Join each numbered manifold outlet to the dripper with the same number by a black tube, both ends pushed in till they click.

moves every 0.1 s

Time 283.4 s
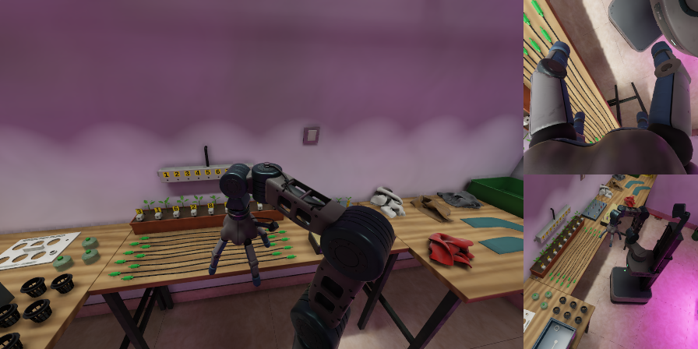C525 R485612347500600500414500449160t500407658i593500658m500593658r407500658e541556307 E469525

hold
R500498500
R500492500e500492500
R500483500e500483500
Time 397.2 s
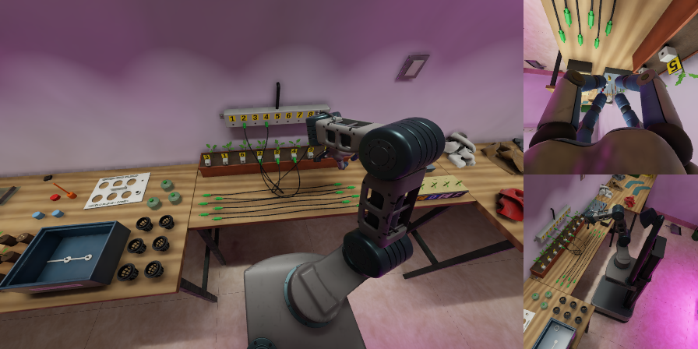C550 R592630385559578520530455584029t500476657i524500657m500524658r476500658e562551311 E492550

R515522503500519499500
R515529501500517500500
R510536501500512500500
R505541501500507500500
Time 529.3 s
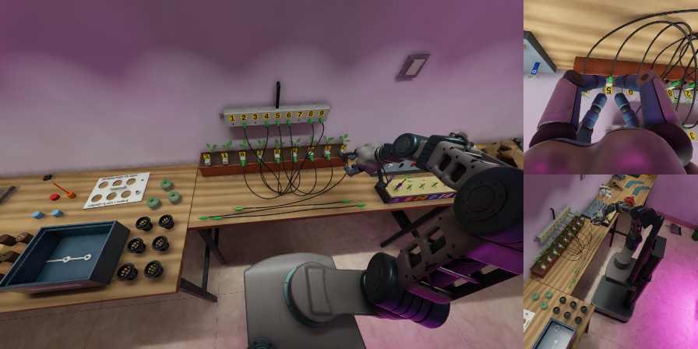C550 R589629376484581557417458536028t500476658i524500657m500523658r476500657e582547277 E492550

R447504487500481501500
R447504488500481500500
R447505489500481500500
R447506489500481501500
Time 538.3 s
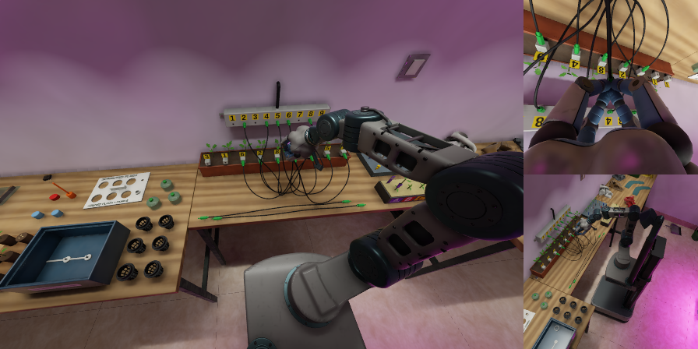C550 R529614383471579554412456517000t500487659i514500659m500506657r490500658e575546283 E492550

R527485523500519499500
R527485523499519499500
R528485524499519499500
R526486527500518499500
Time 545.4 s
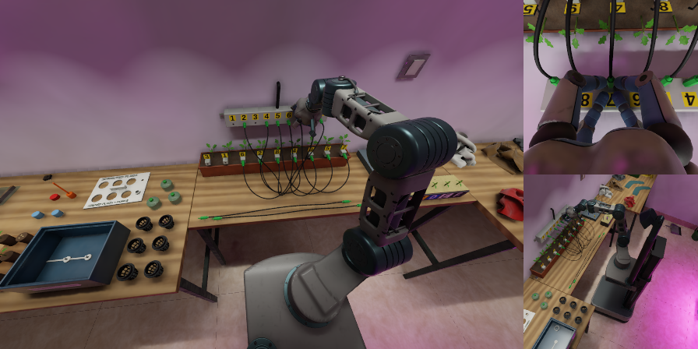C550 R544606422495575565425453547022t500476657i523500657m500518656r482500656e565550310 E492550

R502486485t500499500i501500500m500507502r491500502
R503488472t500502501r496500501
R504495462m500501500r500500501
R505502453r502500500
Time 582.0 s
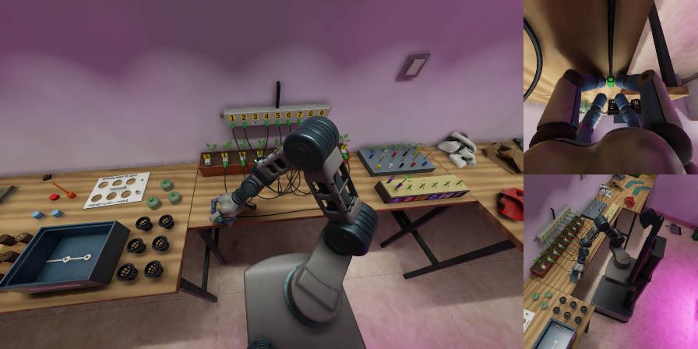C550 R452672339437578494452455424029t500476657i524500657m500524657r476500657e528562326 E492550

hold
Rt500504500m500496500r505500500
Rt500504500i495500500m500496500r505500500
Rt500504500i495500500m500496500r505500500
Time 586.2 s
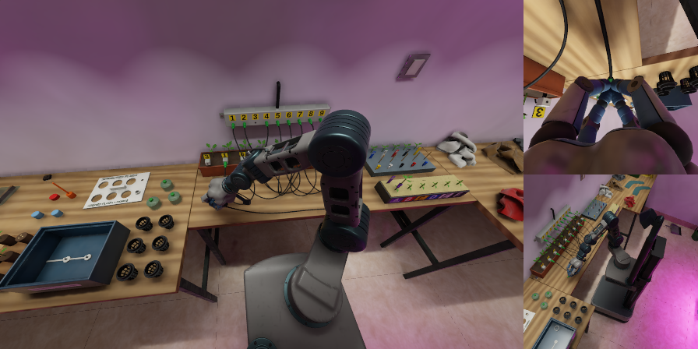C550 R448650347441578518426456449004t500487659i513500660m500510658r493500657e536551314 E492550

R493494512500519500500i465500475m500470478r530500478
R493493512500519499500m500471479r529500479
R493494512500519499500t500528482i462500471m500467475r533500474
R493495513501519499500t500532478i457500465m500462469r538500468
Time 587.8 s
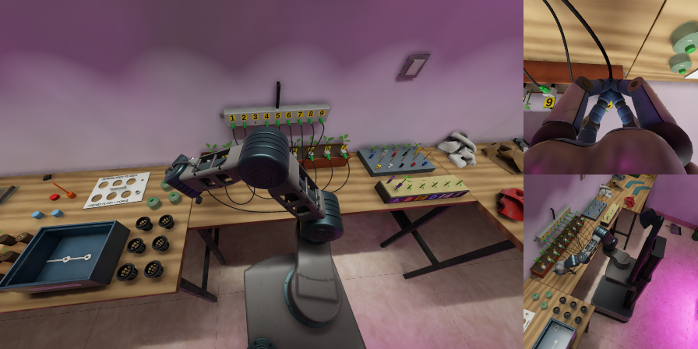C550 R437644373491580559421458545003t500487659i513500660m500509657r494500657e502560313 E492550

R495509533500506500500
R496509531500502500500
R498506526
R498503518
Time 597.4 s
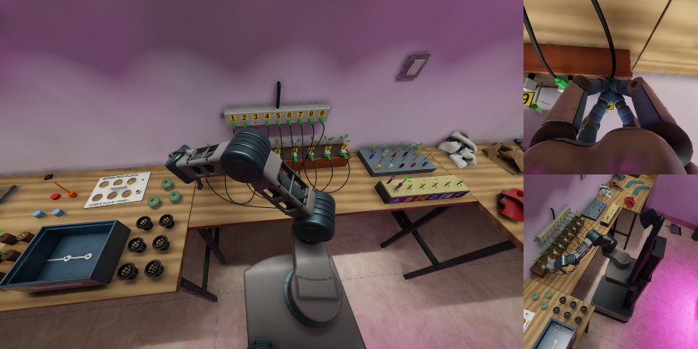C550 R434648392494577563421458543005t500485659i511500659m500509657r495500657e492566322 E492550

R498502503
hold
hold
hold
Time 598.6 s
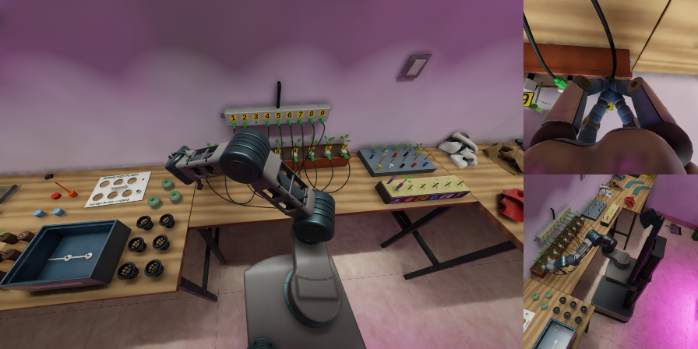C550 R434648392494576564421457543005t500485659i511500659m500509657r495500657e491567322 E492550

hold
R498501500
R500501500
R501501500
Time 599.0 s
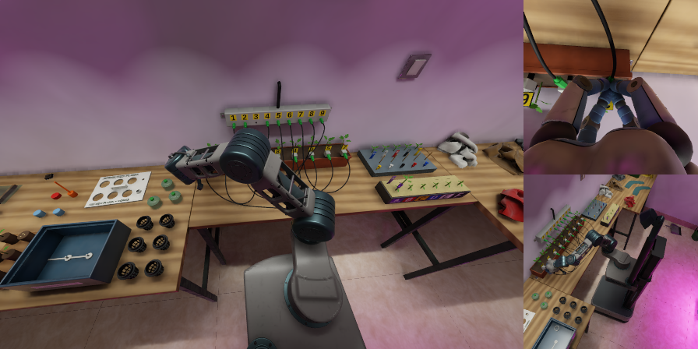C550 R434648392494576564421457543005t500485659i511500659m500509657r495500657e492567322 E492550

R502501500
R502501500
hold
hold
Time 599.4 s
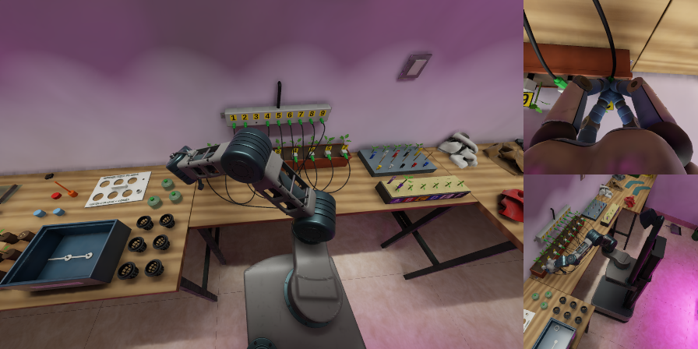C550 R435648392493576564421457543005t500486659i512500659m500509657r495500657e492566322 E492550

R499501500
R498501500
R498500502
R498500503
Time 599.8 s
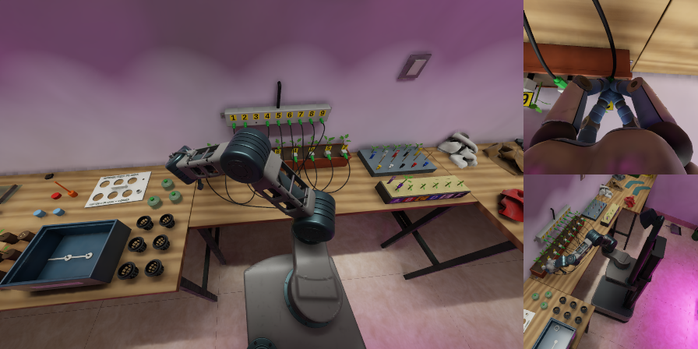C550 R434648393493576564420457543005t500485659i511500659m500509657r495500657e492567322 E492550

hold
hold
R500500500500500500500
hold
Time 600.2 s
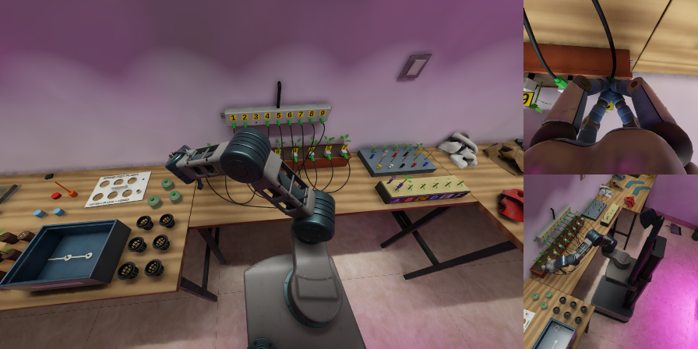C550 R434648392494577564420457543005t500486659i511500659m500509657r495500657e492566322 E492550

hold
hold
R500500500
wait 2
Rm500451443r548500443
Rt500541467i447500441m500452445r547500445
Rt500532477i459500462m500464465r534500465
Rt500508492i488500488m500493490r504500491
Rt500492499i511500498m500515500r481500501
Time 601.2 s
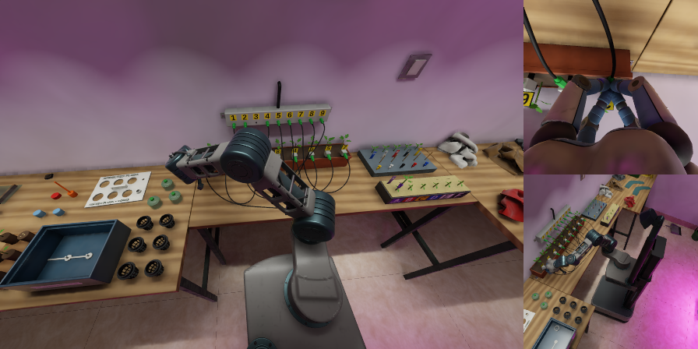C550 R434648393494577564420457543008t500485657i513500657m500511655r493500654e492566322 E492550

Rt500490499i514500499m500517502r479500502
Rt500490501i514500501r482500504
Rt500492501i508500501m500508502r491500502
Rt500498501i502500501m500502501
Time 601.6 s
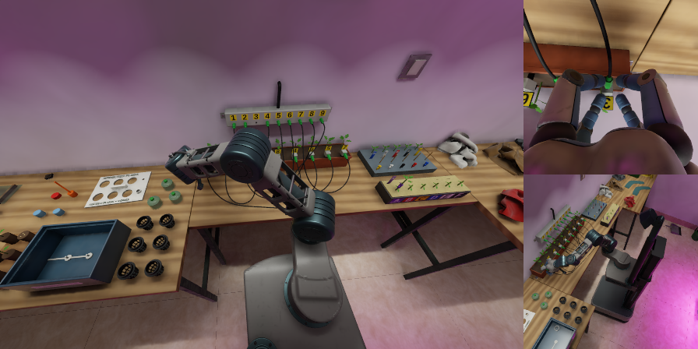C550 R434648392494577564420457543034t500473658i526500657m500526657r475500657e492566322 E492550

Rt500501500i499500500
Rt500503500m500499500r501500500
hold
Ri499500500m500499500
Rm500499500
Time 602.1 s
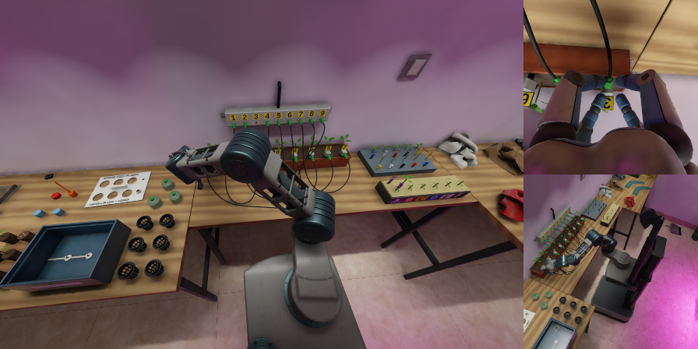C550 R434648392494577564420457543031t500476658i525500658m500526658r475500657e492566322 E492550

R499500497m500499500
R499501494t500501499m500499500
R500501492502500501500m500499500r501500500
R501501493503500501500m500499500
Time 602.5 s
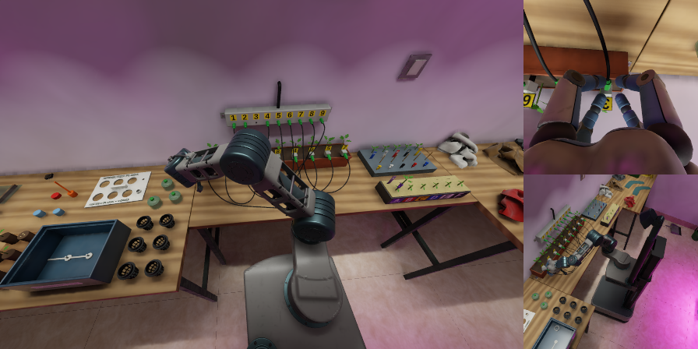C550 R434648390493575565421456542029t500477657i524500658m500525658r476500657e492566321 E492550

R502502495504501501500
R502503497504501501500
R502504498504501501500
R502503499505501502500
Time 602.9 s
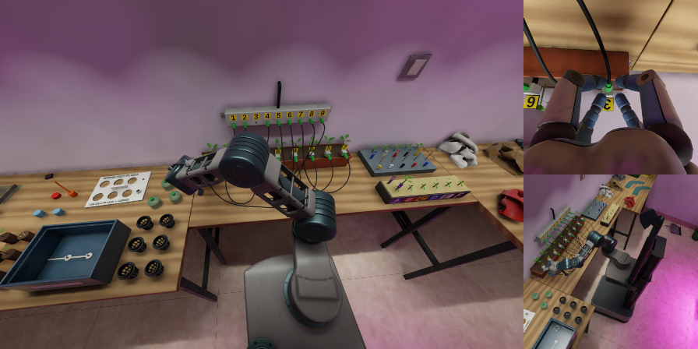C550 R435649389493571570422452541028t500477657i524500658m500524658r476500657e491567319 E492550

R501503498505501501500
R501503498504501501500
R500503498504501501500
R502503499505501501500
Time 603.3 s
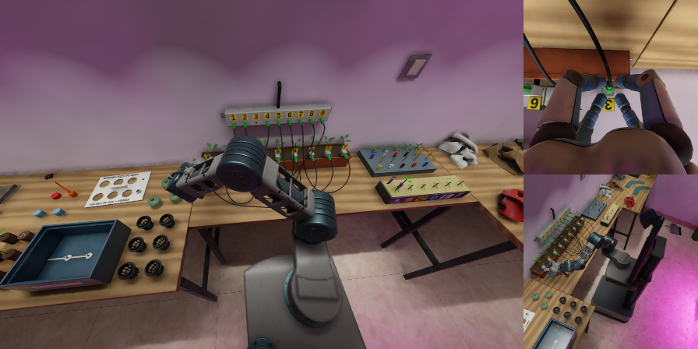C550 R435650388493566575424448538028t500477657i524500658m500524658r476500657e490568317 E492550

R501504498505500501500
R502504498504501501500
R502503498504501502500
R501503498505501501500
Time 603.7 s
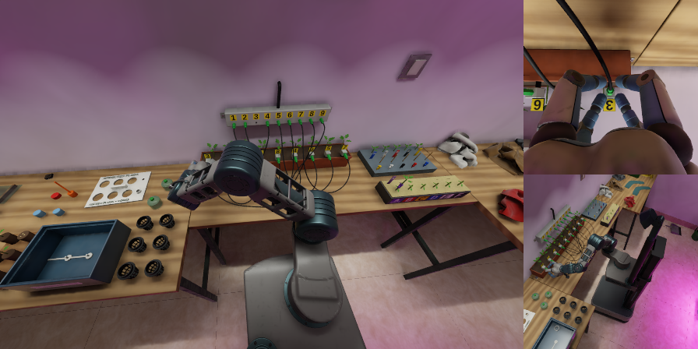C550 R436652388492561579425444535028t500477657i524500658m500524658r476500657e488570315 E492550

R501503498505501501500
R501503498504501501500
hold
hold
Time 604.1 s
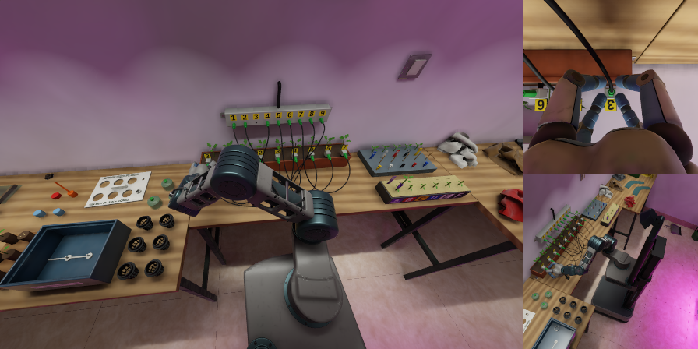C550 R436653387492557582426442534028t500477657i524500658m500524658r476500657e486572314 E492550

hold
hold
hold
R501500501
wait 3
Rt500504501i495500500m500495500r504500501
hold
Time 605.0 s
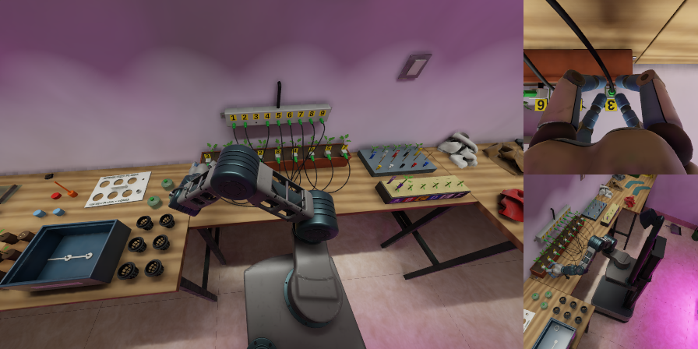C550 R436653387492557582426442534027t500477657i523500658m500523658r477500657e486572314 E492550

Rt500504500i495500500m500495500r505500500
Rt500506500i495500500m500494500r506500500
Rt500506500i495500500m500494500r506500500
Rt500505500i495500500m500499500r506500500
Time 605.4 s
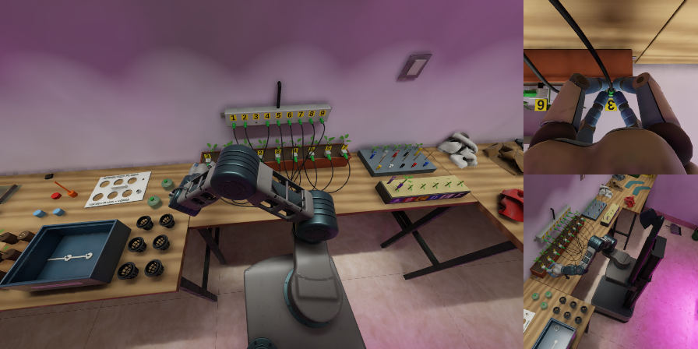C550 R436653387492557582426442534015t500484658i517500658m500518658r483500658e486572314 E492550

Rt500506500i495500500r503500500
Rt500506500i495500500r501500499
Rt500506500i494500500m500500499r500500499
Rt500507499i493500499
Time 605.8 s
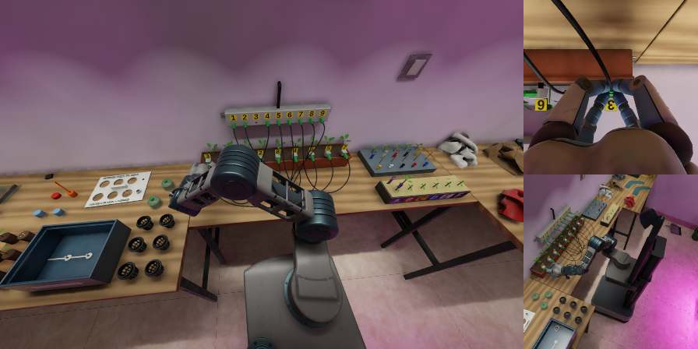C550 R436653387492557582426442534011t500489659i514500659m500519658r484500658e486572314 E492550

Rt500502499i492500499
Rt500512493i483500490m500485493r515500492
Rt500527481i461500470m500463475r537500474
Rt500537469i450500449m500452456r549500455
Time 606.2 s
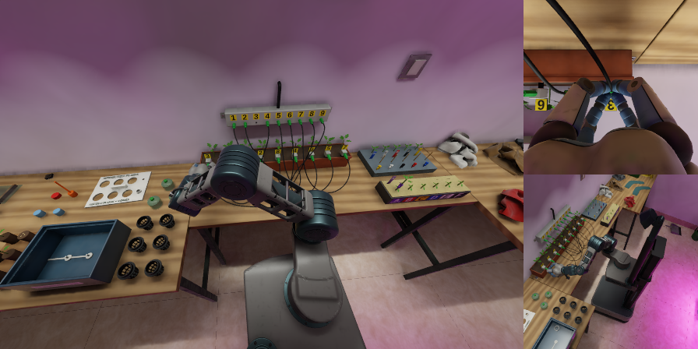C550 R436652387492557582426442534004t500491658i511500659m500514656r488500656e486572314 E492550

Rt500535472i452500454m500457462r544500461
Ri453500453m500457461r543500460
Rt500534474i454500456m500460465r541500463
Rt500531477i457500462m500464470r537500468
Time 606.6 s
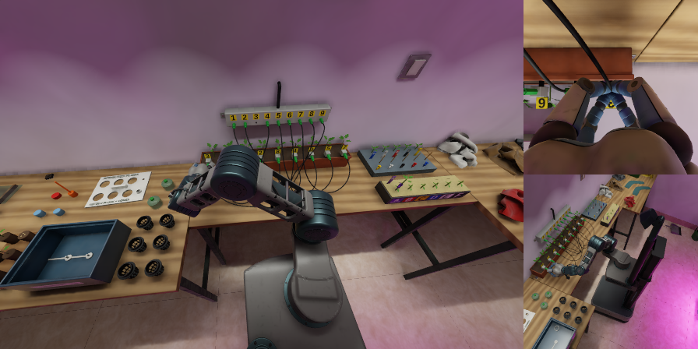C550 R436652387492556582426441533001t500491657i510500658m500511654r490500655e486572314 E492550

Rt500528480i461500467m500468475r533500473
Rt500525484i465500473m500472480r529500479
Rt500521487i469500478m500477485r524500484
R500502504t500518489i474500483m500482489r519500488
R500500505t500514492i480500488m500487493r514500492
R500499507t500510495i486500492m500493497r508500496
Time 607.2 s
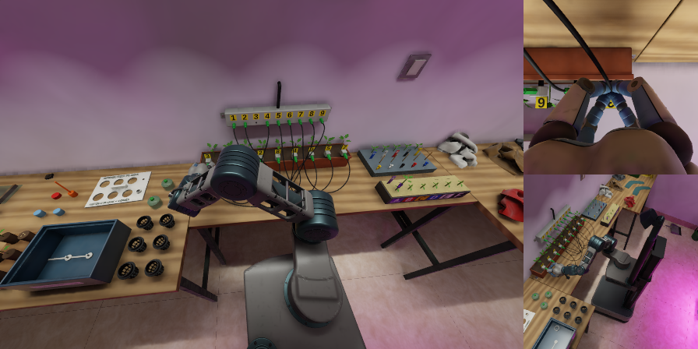C550 R436651387492557582426442533001t500491658i511500658m500511655r490500655e486571314 E492550

R500500509t500507497i490500495m500497500r504500499
R500501511
R500502513m500497499
R501502515r504500498
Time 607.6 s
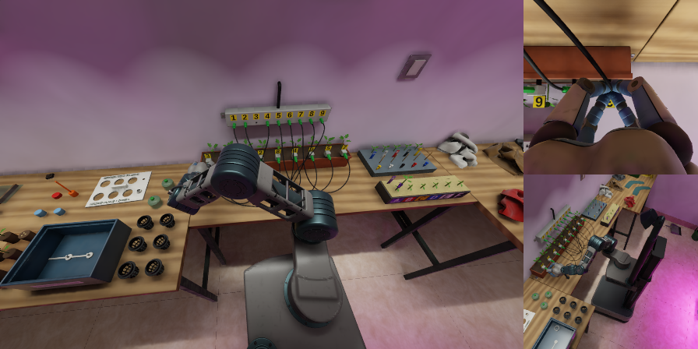C549 R435651388492557582426442533002t500490658i512500659m500511655r490500656e486571315 E492550

R502502517t500509495i488500493m500496498r506500497
R503502519t500510495i486500492m500495498r507500496
R503503520
R503503522t500512494i484500491m500494497r509500495
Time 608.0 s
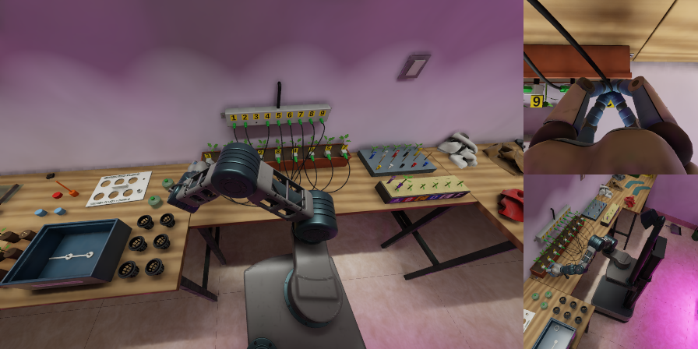C549 R435650389491557581425442533001t500490658i512500659m500510654r489500655e486571316 E492550

R503504524i483500491m500493497r511500495
R503504526t500513493i481500490m500492496r512500494
R499503503500500500500t500514493i480500489m500491496r512500494 B500500500
Rt500515492i479500488m500490496r513500494
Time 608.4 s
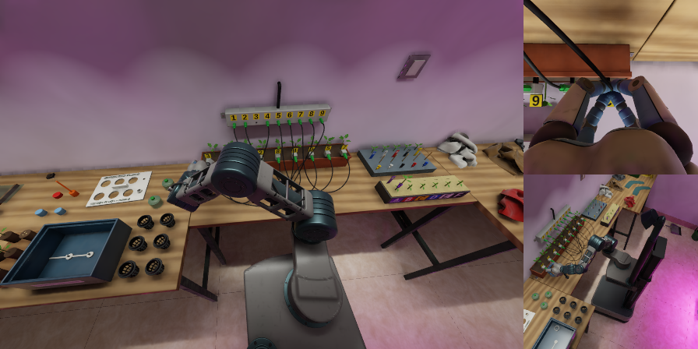C549 R435650389491557582425442533001t500490658i513500659m500510654r490500655e487571315 E492550

R499503504499500500500t500516491i478500487m500488494r514500492
Ri476500486m500487493r515500492
R499503506t500517490i475500485m500486492r516500491
R499503505t500518490m500485492r517500490
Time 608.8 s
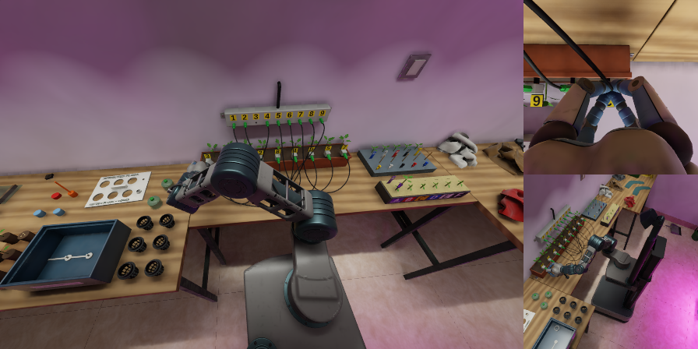C550 R435650388491557581425442533001t500490658i512500659m500510654r490500655e486571315 E492550

Rt500518489i473500483m500484490r518500489
Rt500519489m500483490r520500488
R499503504t500520488i471500482m500482489r521500487
R500503503i470500480m500481488r522500486
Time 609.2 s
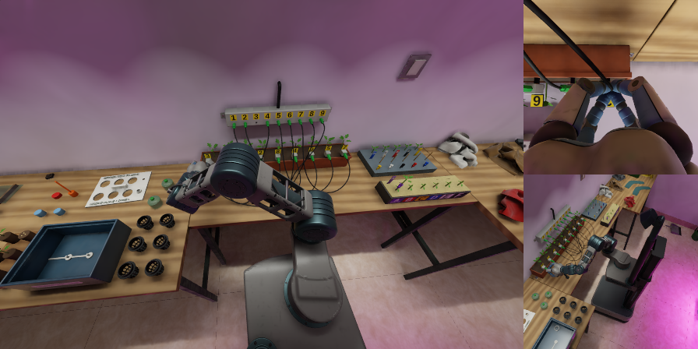C550 R435650388492557582425442533001t500490658i512500659m500510654r490500655e486571315 E492550

R501504503t500521487m500480487
R503504504t500522486i468500478m500479486r523500484
R503505504m500478485r524500483
R504505504t500523485i467500477m500477485r525500483
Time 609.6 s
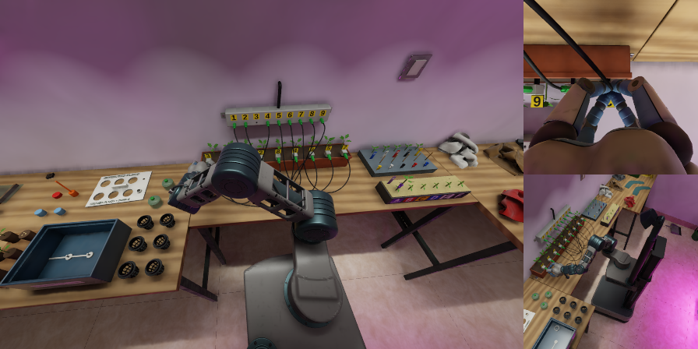C550 R436650388491557582425442532001t500490658i512500658m500510654r491500655e487571315 E492550

R504506504t500524484i466500475m500476483r526500482
Ri465500474m500475482r527500481
Rt500525483i464500473m500474481r528500480
hold
Rt500527482i462500471m500472480r530500478
Rt500527481i461500470m500471479r531500477
Rt500528481i461500469m500470478r531500476
Rt500529480i460500468m500469477r532500475
Rt500529479i459500467m500469476r533500474
Rt500530479i458500466m500468475r534500473
Rt500531478i457500464m500467474r535500472
Rt500531477i457500463m500466473r535500471
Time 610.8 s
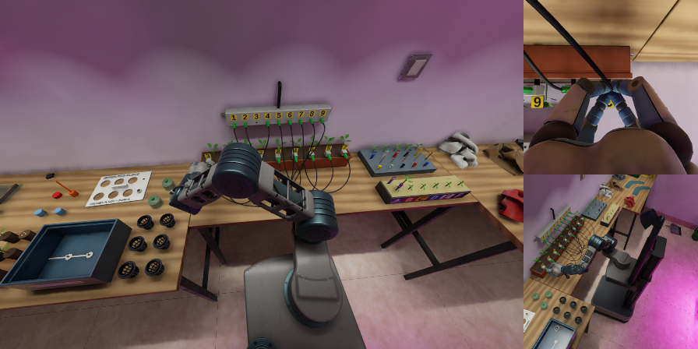C550 R436651388490557582425441532001t500491658i512500658m500510654r491500655e487571315 E492550

R505504505i456500462m500465472r536500470
R506503505t500532476i455500461m500465471r537500469
R507503505t500533475i455500459m500464469r537500468
R506503505t500531478i457500464m500466473r534500472
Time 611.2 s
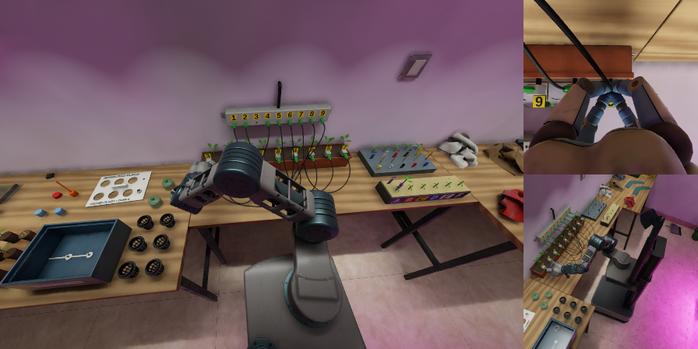C550 R437650388490557582425442532000t500491658i511500658m500510654r492500654e488570315 E492550

R505503505t500527481i461500469m500470478r529500477
Rt500524484i466500475m500475483r525500482
Rt500521487i470500480m500480487r520500487
Rt500517490i476500485m500485491r515500491
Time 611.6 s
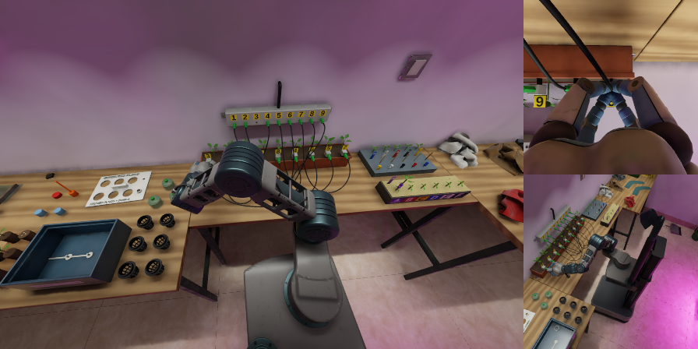C550 R437650388490557581425442532001t500491658i512500658m500511654r492500654e489570315 E492550

Rt500513493i481500489m500490495r509500495
Rt500509495i487500493m500496498r504500498
Rt500508497i489500495m500498500r501500500
hold
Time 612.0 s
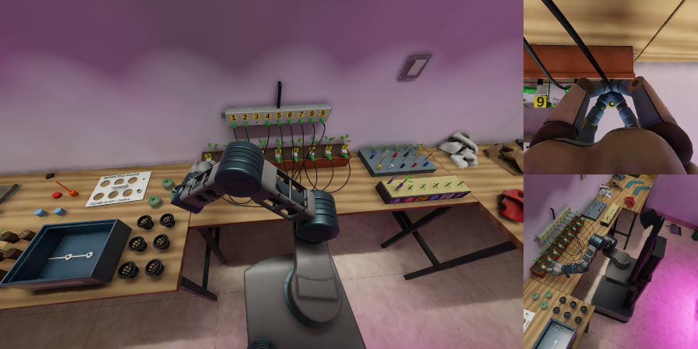C550 R438651388491557581425442532002t500490658i512500659m500512655r492500654e489570315 E492550

hold
Rt500509495i487500493m500495498r504500498
Rt500511494i485500492m500493497r505500497
Ri484500491m500492497r507500497
